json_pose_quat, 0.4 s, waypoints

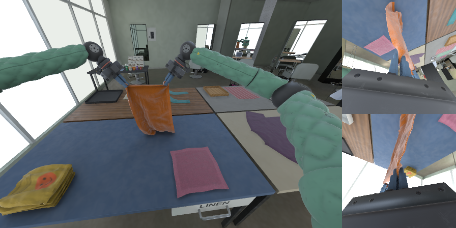R 827 -60 1250, 1 59 -81, -79 -49 -36, 3. L 828 172 1248, -1 -58 -81, 76 -53 37, 7. Base. Head -7 33. Camera 154 -10 1474, 83 -10 -55, -12 -99 0
{"right": {"position": [0.827, -0.060, 1.250], "rotation": [0.278, -0.854, 0.419, 0.131], "gripper": 0.003}, "left": {"position": [0.828, 0.172, 1.248], "rotation": [0.275, 0.865, 0.399, -0.133], "gripper": 0.007}, "base": [0.000, 0.000, 0.000], "head": [-0.122, 0.575]}

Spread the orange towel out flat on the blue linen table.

{"right": {"position": [0.830, -0.058, 1.256], "rotation": [0.272, -0.856, 0.421, 0.129], "gripper": 0.000}, "left": {"position": [0.832, 0.176, 1.256], "rotation": [0.272, 0.865, 0.401, -0.129]}}
